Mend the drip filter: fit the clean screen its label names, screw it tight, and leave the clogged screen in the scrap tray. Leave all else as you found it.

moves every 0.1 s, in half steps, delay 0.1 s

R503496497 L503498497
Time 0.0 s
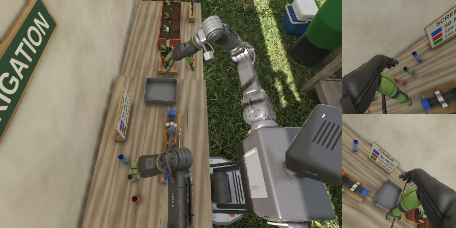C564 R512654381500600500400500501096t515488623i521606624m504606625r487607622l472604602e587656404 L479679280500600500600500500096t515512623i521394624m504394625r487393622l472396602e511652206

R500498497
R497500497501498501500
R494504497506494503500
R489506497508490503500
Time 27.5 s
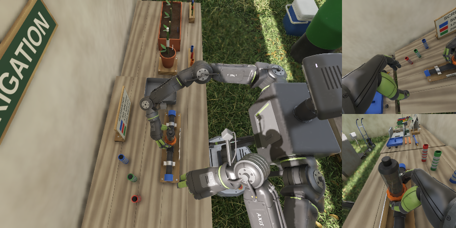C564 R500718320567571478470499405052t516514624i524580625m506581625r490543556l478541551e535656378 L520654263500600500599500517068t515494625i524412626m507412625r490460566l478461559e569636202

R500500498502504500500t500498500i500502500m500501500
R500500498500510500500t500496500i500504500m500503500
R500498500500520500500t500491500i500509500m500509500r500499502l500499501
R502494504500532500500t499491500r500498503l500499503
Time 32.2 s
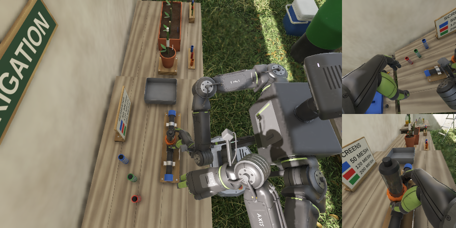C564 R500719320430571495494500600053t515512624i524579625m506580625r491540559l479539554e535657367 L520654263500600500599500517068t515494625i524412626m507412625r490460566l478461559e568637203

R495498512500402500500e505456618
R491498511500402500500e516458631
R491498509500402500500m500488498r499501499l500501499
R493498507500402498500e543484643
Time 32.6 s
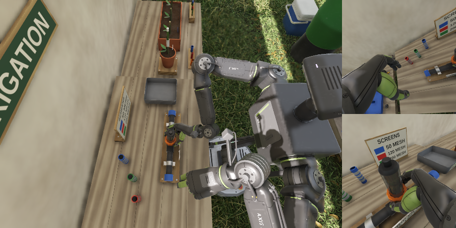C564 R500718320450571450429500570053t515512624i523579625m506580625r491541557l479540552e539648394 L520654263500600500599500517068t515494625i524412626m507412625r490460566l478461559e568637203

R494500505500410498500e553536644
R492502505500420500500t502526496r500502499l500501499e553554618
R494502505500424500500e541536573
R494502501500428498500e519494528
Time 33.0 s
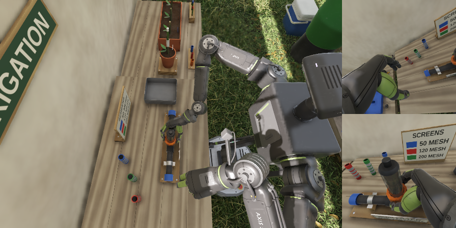C564 R500718320491571430401500513053t516512624i524579625m507580625r490542556l478542551e549654418 L520654264500600500599500517068t515494625i524412626m507412625r490460566l478461559e568637202

R496502498500430498500
R496502496498432498500
R494500497498434500500e465422405
R493498495500434500500e465458405
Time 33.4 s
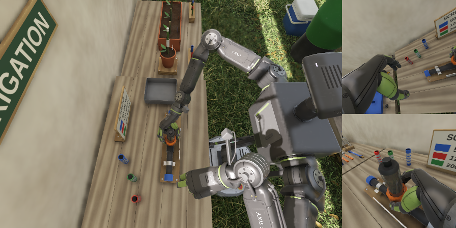C564 R500718320527571434408499461053t516513624i524580625m507581625r490543556l478542551e546641408 L520654264500600500599500517068t515494625i524412626m507412625r490460566l478461559e568637202

R493498495502430500500
R495500494502426498500e462536411
R497500492502424498500
R497500492502432498500
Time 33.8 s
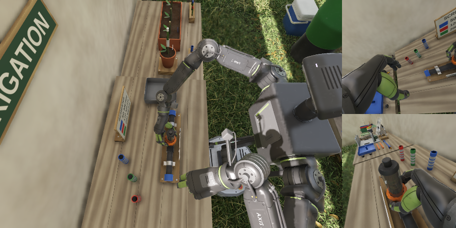C564 R499718320556571458440499420053t516513625i524580625m506580625r490543556l478542551e538646389 L520654263500600500599500517068t515494625i524412626m507412625r490460566l478461559e568637202

R499500494500444500500
R502498498500468500500
R504498500t499525495
hold
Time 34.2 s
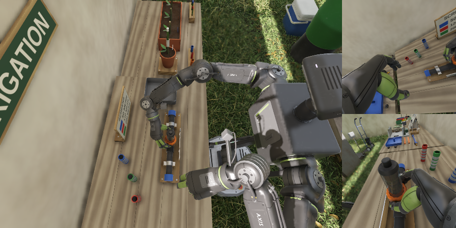C564 R499718320567571479470500405053t516512625i524579625m507580625r490543556l478542551e535655378 L520654263500600500599500517068t515494625i524412626m507412625r490460566l478461559e568637202

R502500502500500500500
hold
hold
Rt501519497i499490499m500490498
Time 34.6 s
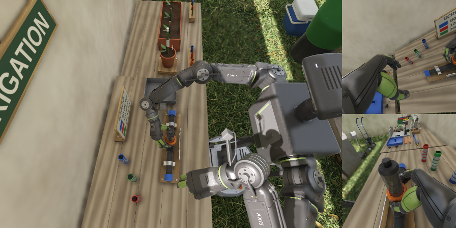C564 R499718320567571479470500405053t515513624i524580625m506581625r490543556l478542551e535655378 L520654263500600500599500517068t515494625i524412626m507412625r490460566l478461559e568637202

R502500500500502500500t500506500i500497500m500497500
R502500502500508500500t500499500i500501500m500501500
R504500502500514500500t500497500i500503500m500503500
R504498504500528500500t500496500i500505500m500505500
R505496506500542500500t500491500i499509500m500509500r500498504l500498504
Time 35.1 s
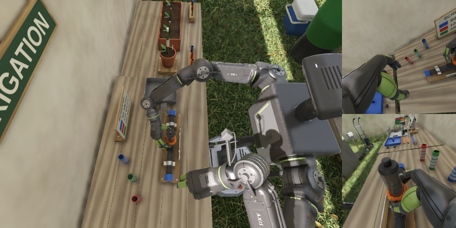C564 R500718320566571474463500407058t515510624i524582625m507583625r490543556l478542551e536651383 L520654263500600500599500517068t515494625i524412626m507412625r490460566l478461559e568637202

R505496508500558502500t500494500i499507500m500506500r500499504l500499503
R507496507498570502500i500503500r500498507l501498505
R507494507498574500500l501500503e533454571
R507498505500570500500t500501500m500499500r500499505l500500503e530476564
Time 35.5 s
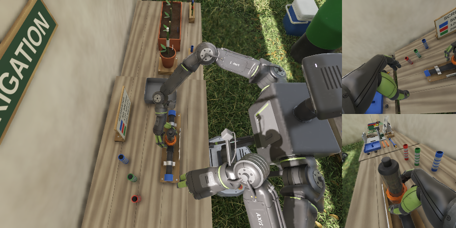C564 R499717320544570444422499438072t515504624i524589625m507590625r490540563l479540556e542640400 L520654264500600500599500517068t515494625i524412626m507412625r490460566l478461559e568637202

R509502505502568500500r500500502l500500502
R512502503502564500500r500500502
R512502505502562500500l500500501e534618589
R509500505502560500500l500500501e527620558 Le498502500
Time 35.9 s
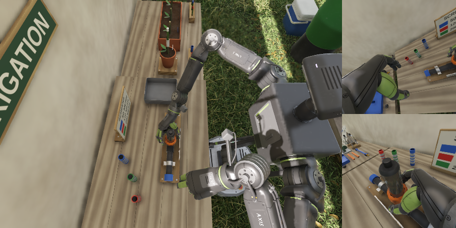C564 R500718320518571432403500476070t515504624i524589625m507589625r490540566l478540558e550653419 L520654263500600500599500517068t515494625i524412626m507412625r490460566l478461559e568637202

R505498506500564502500e512586519
R506496501500574502500e486546477
R508494495500580502500e458508436
R509496491500586502500l501499501e436476393
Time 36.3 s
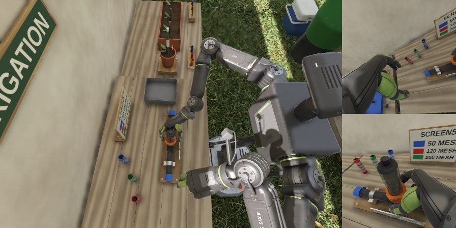C564 R500718321482571432403501526070t515504624i524589625m507589625r490540566l478540559e548665416 L520654264500600500599500517068t515494625i524412626m507412625r490460566l478461559e568637202

R507498491500592502500e435492363
R505496491502594502500e446496346
R507498491502596500500e459476333
R507498491504596502500e478460329 Le500502500
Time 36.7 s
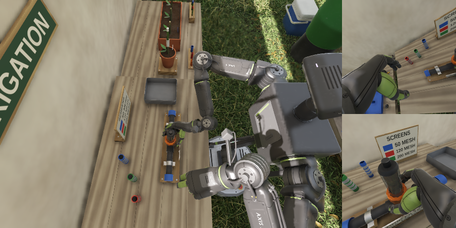C564 R500718320443571458442501581070t515504624i524589625m507589625r490540566l479539560e536661385 L520654263500600500599500517068t515494625i524412626m507412625r490460566l478461559e568637203

R505494489504596504500e496488348
R503494490502596502500e508502365
R501498492502594500500e521488374 Le500500500
R499496494502578500500e526478393
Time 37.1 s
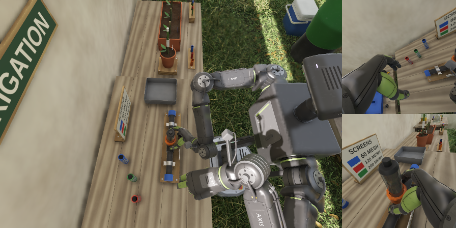C564 R500718320430571506509500600070t515504624i524589625m507589625r490540566l479539560e537659356 L520654263500600500599500517068t515494625i524412626m507412625r490460566l478461559e568637203

R501494494500562502500e526488413
R502496498498538502500
R502496500
hold
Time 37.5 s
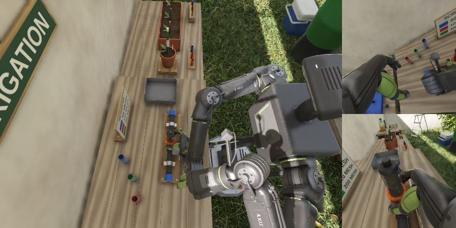C564 R500718319437570533547500588070t515504624i524589625m507589625r490540566l479539560e540658344 L520654263500600500599500517068t515494625i524412626m507412625r490460566l478461559e568636203

hold
Rt500503500i500497500m500496500
Rt500505500i500495500m500495500
Ri500495500m500495500
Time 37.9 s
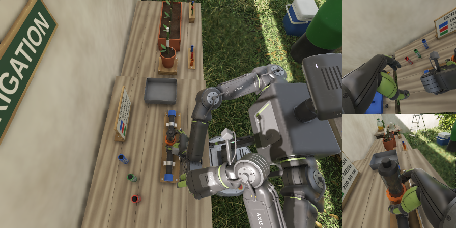C564 R500718319437570533546500589067t515506624i524588625m507587625r490540566l479539560e540658344 L520654263500600500599500517068t515494625i524412626m507412625r490460566l478461559e568637203

Rt500504500i500495500m500495500
Rt500504500i500495500m500495500
Rt500504500i500495500m500495500
Rt499504500i500495500m499500500
